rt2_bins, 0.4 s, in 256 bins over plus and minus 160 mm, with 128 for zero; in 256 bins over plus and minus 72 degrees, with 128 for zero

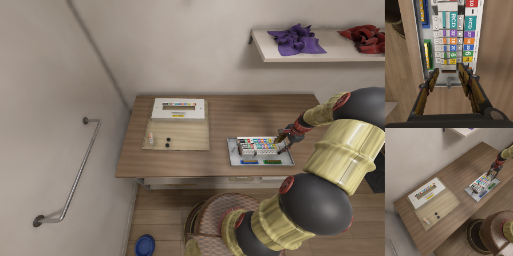R 504 -323 916, 0 0 -100, 99 12 0, 55. Base. Camera 49 191 1760, 54 5 -84, 8 -100 0

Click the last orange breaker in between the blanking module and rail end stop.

0 129 197 146 128 128 163 148 128 128 128
